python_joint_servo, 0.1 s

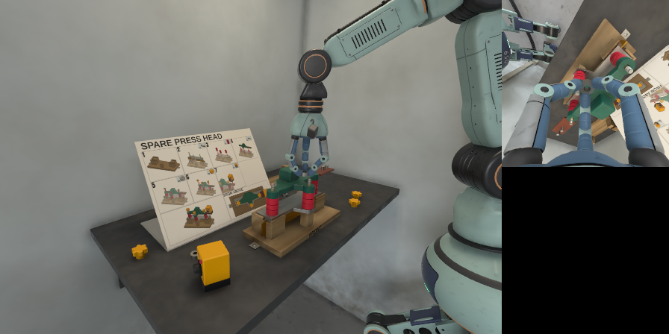R joints -18 0 111 -4 59 30, 365 116 199, 0 0 -100, 98 -18 0, 18, tips 0 -15 146, 17 10 146, -14 8 145. Torso joints 188. Base. Camera 210 729 391, 44 -85 -29, -89 -46 1
arm.servo_j([-0.314, -0.005, 1.935, -0.065, 1.033, 0.523])
arm.gripper.move(0.018)
arm.move_thumb(0.000, -0.015, 0.146)
arm.move_index(0.017, 0.010, 0.146)
arm.move_middle(-0.014, 0.008, 0.145)
torso.move(0.188)
base.move(0.000, 0.000, 0.000)

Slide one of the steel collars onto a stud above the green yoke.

arm.servo_j([-0.226, -0.045, 1.923, -0.049, 1.092, 0.532])
arm.gripper.move(0.003)
arm.move_thumb(0.000, -0.009, 0.142)
arm.move_index(0.007, 0.004, 0.141)
arm.move_middle(-0.006, 0.004, 0.141)
